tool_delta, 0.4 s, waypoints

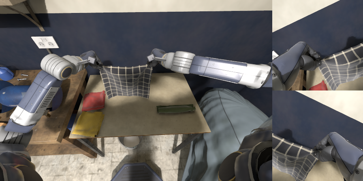R 74 362 489, -32 88 34, -5 -38 92, 0, tips 16 39 125, 25 48 125, 3 48 126, -13 47 121, -28 49 109. L -190 362 472, 29 88 37, 5 38 -93, 0, tips 14 -40 125, 22 -51 126, 2 -47 126, -12 -47 122, -27 -49 110. Base. Head -3 50. Camera 1504, 0 77 64, 100 0 0

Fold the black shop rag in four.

R497505508501501500500t502524491i494488495m501493496r500500500l500501500 L497495508500500501500t503476490i498514494m502507496r500500500l500500500 B500500500 E497500
